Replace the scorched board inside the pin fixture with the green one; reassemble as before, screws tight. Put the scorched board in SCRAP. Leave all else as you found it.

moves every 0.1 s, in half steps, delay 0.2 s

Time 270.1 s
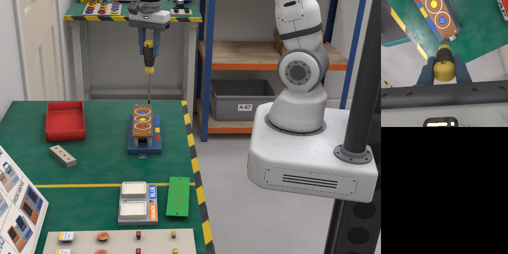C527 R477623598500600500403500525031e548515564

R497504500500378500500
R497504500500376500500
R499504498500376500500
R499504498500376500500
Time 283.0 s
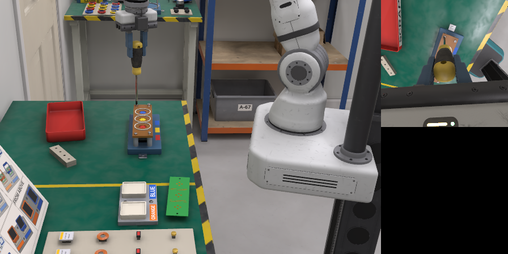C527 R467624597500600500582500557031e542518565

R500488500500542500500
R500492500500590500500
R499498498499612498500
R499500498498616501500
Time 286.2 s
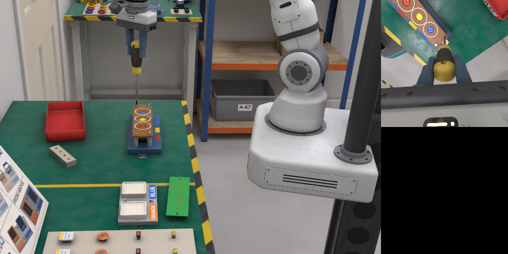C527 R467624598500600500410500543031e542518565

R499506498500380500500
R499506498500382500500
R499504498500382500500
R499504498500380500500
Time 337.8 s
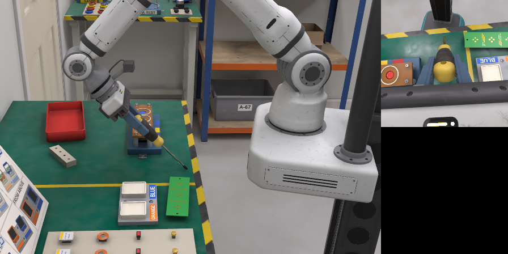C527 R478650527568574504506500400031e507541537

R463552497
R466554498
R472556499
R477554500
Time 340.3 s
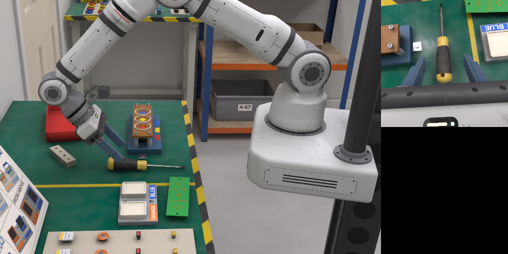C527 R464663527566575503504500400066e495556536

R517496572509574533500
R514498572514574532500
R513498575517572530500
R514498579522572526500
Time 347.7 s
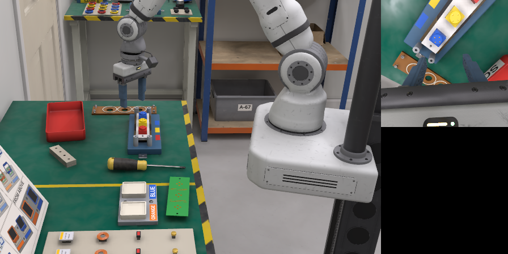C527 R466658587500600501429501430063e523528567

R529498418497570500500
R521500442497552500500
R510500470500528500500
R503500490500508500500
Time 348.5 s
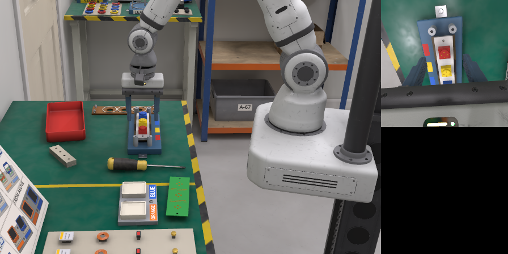C527 R474658562500600501400500493063e528523555

R498540501
R498548501
R500540500500500500493
R502524499
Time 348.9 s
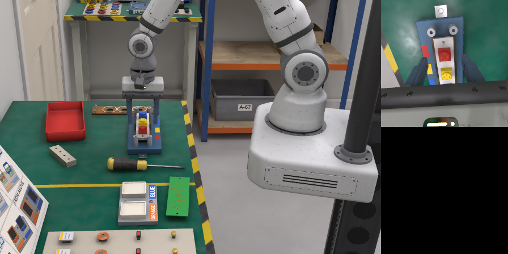C527 R474663563500600501400500493056e525525556

R500508500498500501493
hold
R500498500500500500493
hold
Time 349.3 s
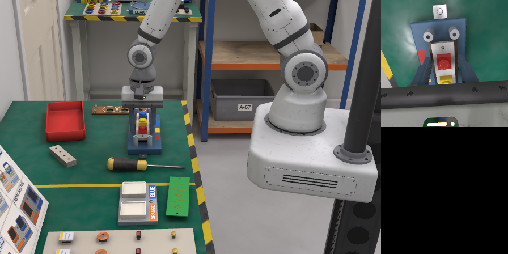C527 R474668562500600500400500493042e521528557

hold
R501500502500500500494
hold
R500500500500500500494
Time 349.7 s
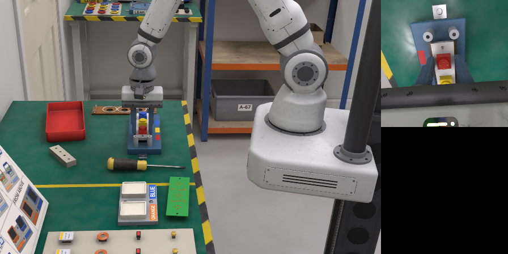C527 R474668562500600500400500493035e521528557

hold
R500500500500500500494
hold
R500494500500500500494
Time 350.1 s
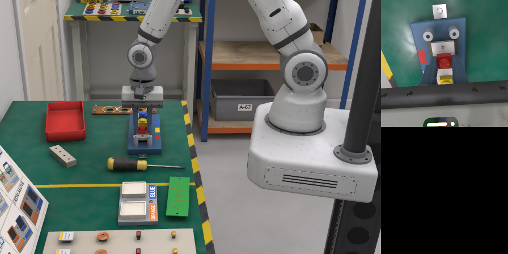C527 R474668563500600500400500493024e521528557

R500470500
R494444499
R468440497
R434456495
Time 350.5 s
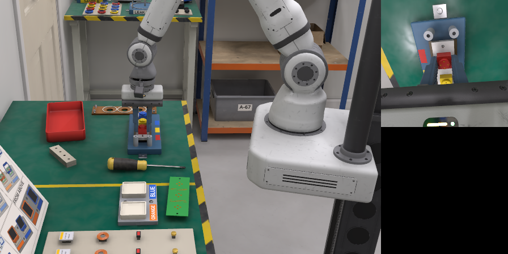C527 R474666563500600500400500493023e522527556

R410488493
R407518492
R439556495
R474582499
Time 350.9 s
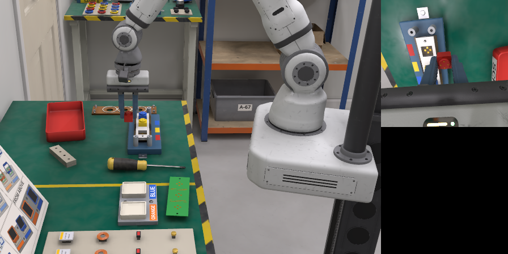C527 R462657562500600500400500493023e522527555

R496580501
R500562500
R502534499
hold
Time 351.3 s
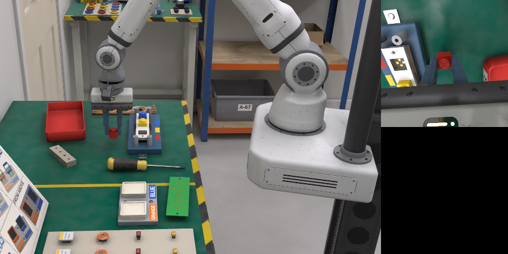C527 R454672561500600500400500493023e509537556

hold
R500500500500500500511
hold
hold
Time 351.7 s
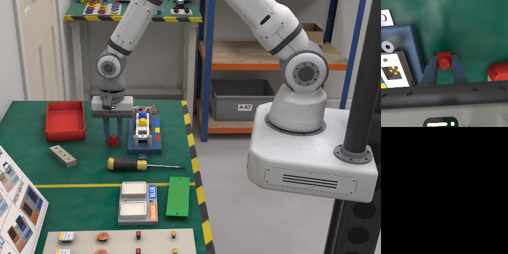C527 R454676561500600500400500493023e507540556

hold
hold
hold
R501494502
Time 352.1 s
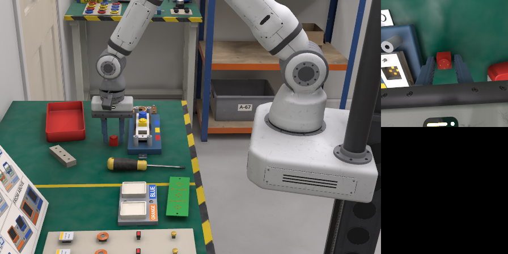C527 R454676561500600500400500493034e507540556

R501468502
R504438502
R517420510
R535424524
R561452542
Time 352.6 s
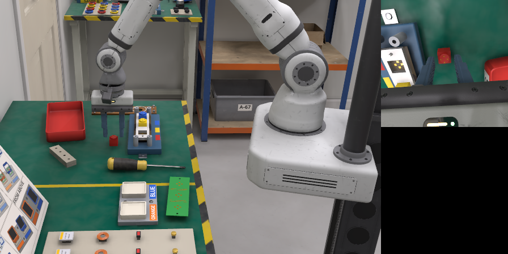C527 R454669561500600500400500493034e511536556

R577486553
R573516551
R557534540
R532544523
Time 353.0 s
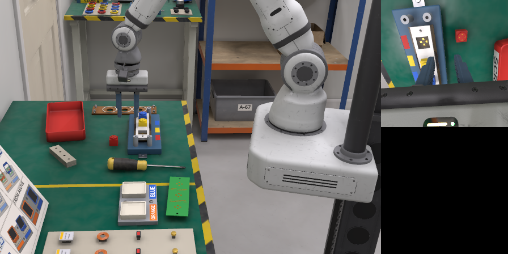C527 R466659569500600500400500493034e523527559

R512542509
R500526500
hold
hold
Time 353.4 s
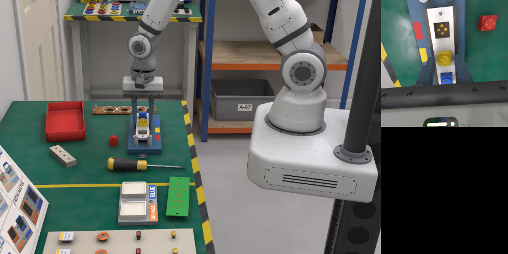C527 R474667575500600500400500493034e521528563

R500500500
R500500500500500500494
hold
R500500500500500500494
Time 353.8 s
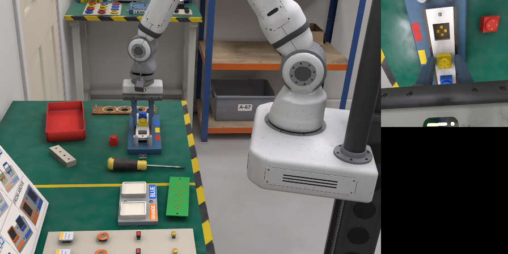C527 R473668575500600500400500493034e521529563

R500500500500500500494
R500500500500500500494
R500500500500500500494
R500494500
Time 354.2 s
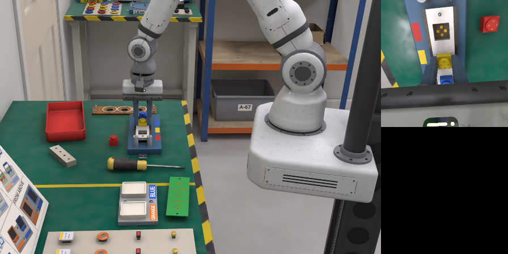C527 R473668575500600500400500493024e520529563

R500470500500500500494
R494444499
R468440497
R434456495
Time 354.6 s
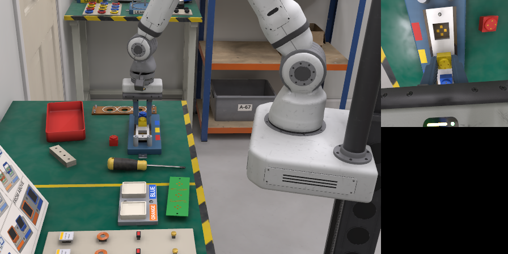C527 R473666575500600500400500493023e522528563

R410488493
R407518492
R438556494
R474582499
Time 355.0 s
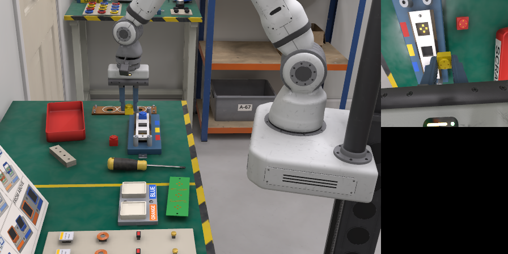C527 R461657574500600500400500493023e522528561

R496580501
R500562500
R502534499
hold
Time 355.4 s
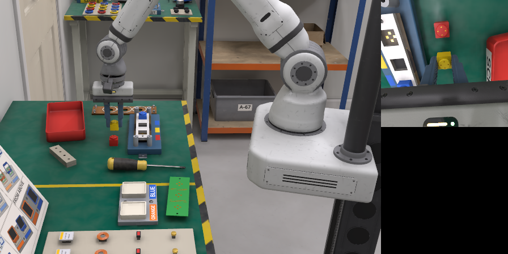C527 R453672573500600500400500493023e509538562

hold
hold
R500500500500500500511
hold
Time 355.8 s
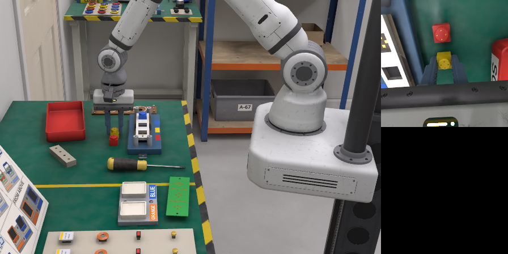C527 R453676573500600500400500493023e507541563

hold
hold
R501494502
R501466502
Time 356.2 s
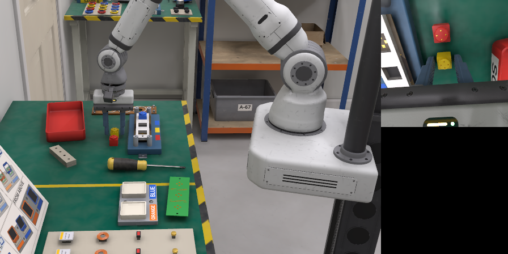C527 R453676573500600500400500493034e507541563

R504438502
R517422510
R535424524
R559452543
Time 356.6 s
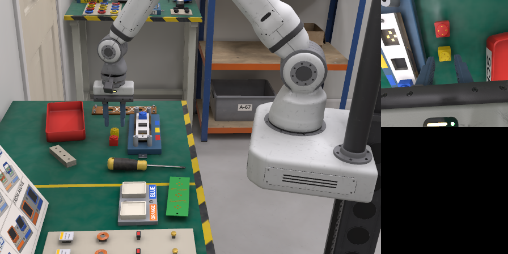C527 R454667573500600500400500493034e511537562

R578486554
R574516552
R557534540
R531544522
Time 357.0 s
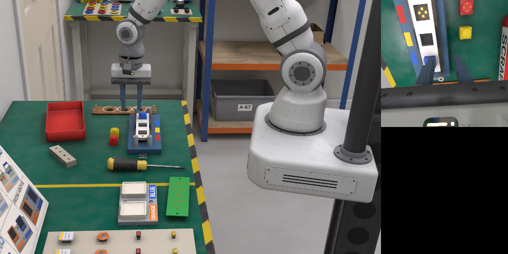C527 R467659582500600500400500493034e523528565

R510544507
R503526500
R502510499
hold
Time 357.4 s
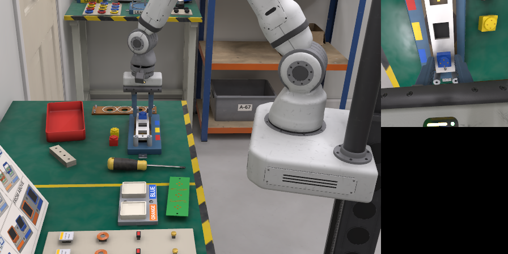C527 R473668587500600500400500493034e521530569

hold
R498498501500498500494
R500498500
R500500500500500500500
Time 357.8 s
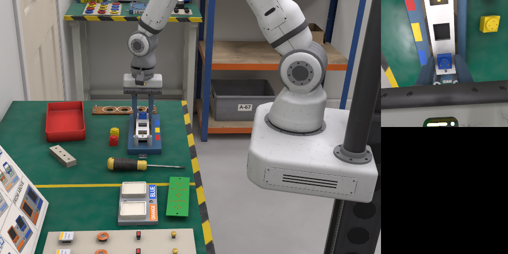C527 R473668586500600500400500493034e520531570

R500500500500502500494
hold
R500498500500500500494
hold
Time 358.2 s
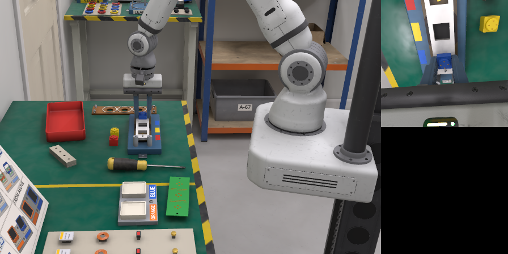C527 R473668587500600500400500493024e520531570

R500500500500500500494
R500496500
R500470500
R494444499
R468440497
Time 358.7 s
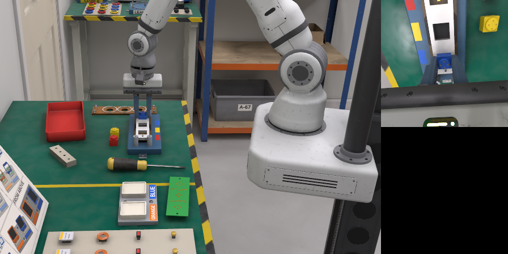C527 R473668587500600500400500493023e521530570

R432456493
R408486491
R408518491
R439556495
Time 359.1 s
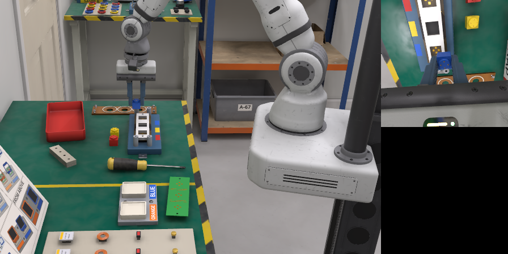C527 R465657586500600500400500493023e524528567

R474584499
R496582501
R500560500
R500532500
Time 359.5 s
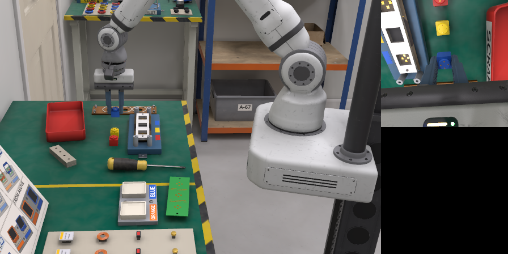C527 R452667585501600500400501493023e511538568

hold
hold
hold
hold
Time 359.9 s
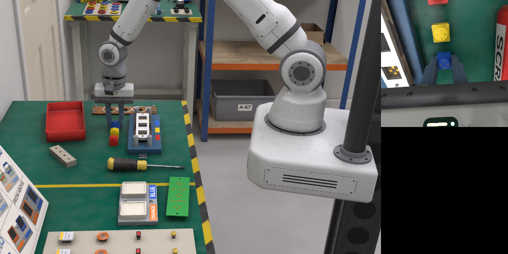C527 R452676585500600500400500493023e507542569

R500500500500500500525
hold
hold
hold
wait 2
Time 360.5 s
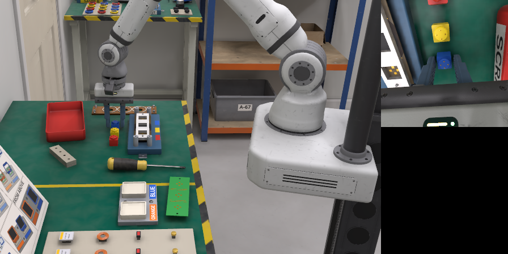C527 R452676585500600500400500493036e507542569

R502494499
R502466499
R504436499
R521420492
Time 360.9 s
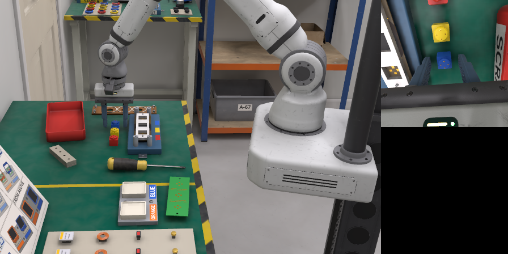C527 R452675585500600500400500493048e507542569

R544426479
R571454465
R588488457
R577524463
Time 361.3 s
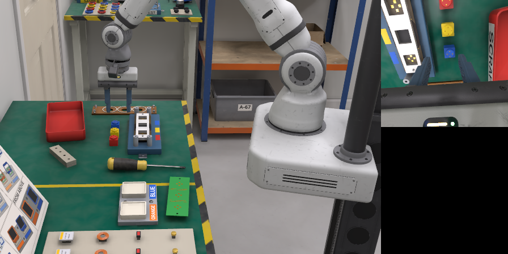C527 R457661583500600500400500493048e517532566

R555546474
R529554486
R511548494
R502528499
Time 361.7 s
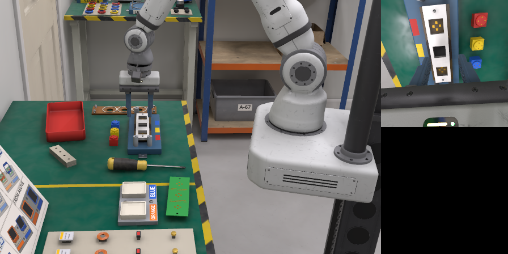C527 R472664575500600500400500493048e523527563

R498510501
hold
hold
R500498500500500500494
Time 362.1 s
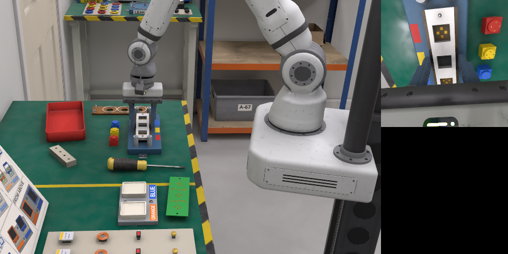C527 R474670574500600500400500493048e519530563

hold
hold
R500500500500500500494
hold
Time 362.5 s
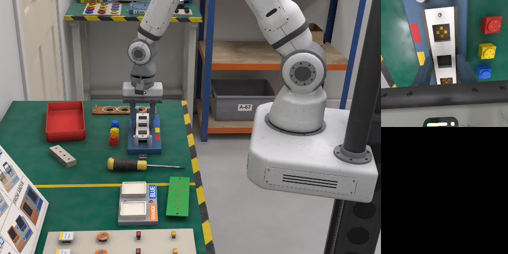C527 R474670574500600500400500493042e519530563

R500500500500500500494
hold
hold
R500498500
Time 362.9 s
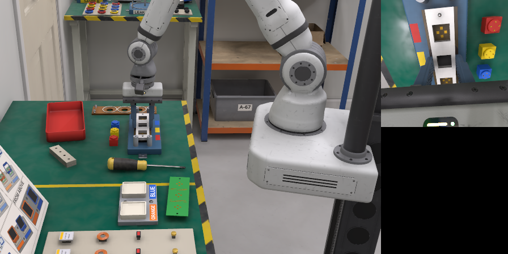C527 R473670574500600500400500493037e519530563

R500492500
R500486500
R500488500
R500494500
hold
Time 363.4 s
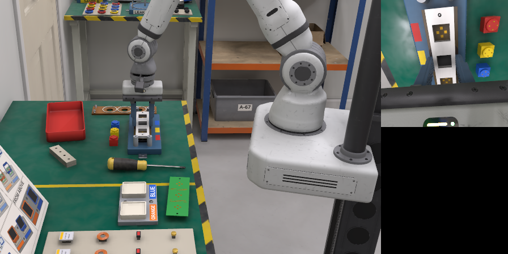C527 R473668574500600500400500493037e520529563

hold
hold
R500494500
R500472500
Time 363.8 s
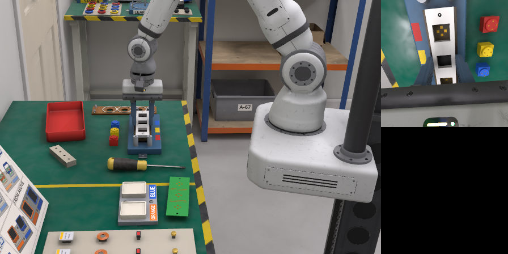C527 R473668574500600500400500493037e521529563

R496448495500498500500
R474448472500496500500
R447466445500492500500
R429486428500490500500
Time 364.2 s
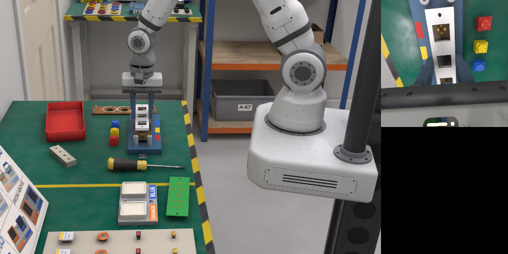C527 R473661574500600500400500492037e525526562

R425496423500490500500
R425498423498490501500
R424502425498490501500
R426512428500492500500
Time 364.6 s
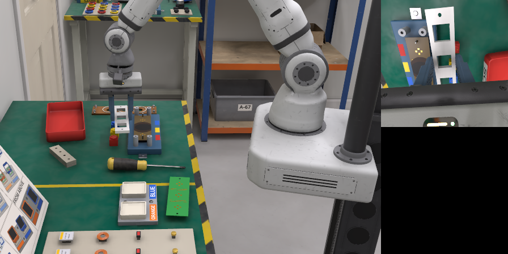C527 R458658558500600501401500486037e521528555

R437530435500492500500
R460558460
R484580485
R497578500
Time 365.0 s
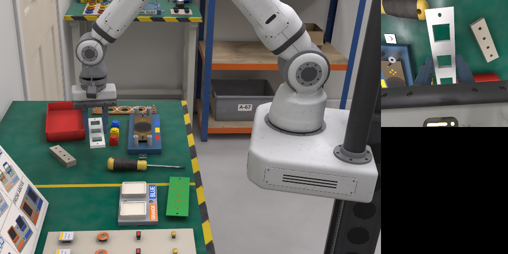C527 R443663544501600501402501479037e511536547

R500560500
R503530500
R503508500
hold
